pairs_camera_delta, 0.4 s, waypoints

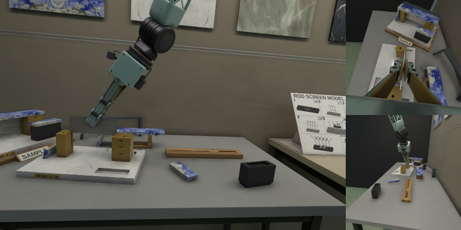R -262 11 665, -63 76 15, 1 -19 98, 2. Camera 1151, 7 -98 -19

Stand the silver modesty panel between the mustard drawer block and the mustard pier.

position x=-1 y=+18 z=+3 grip=-2
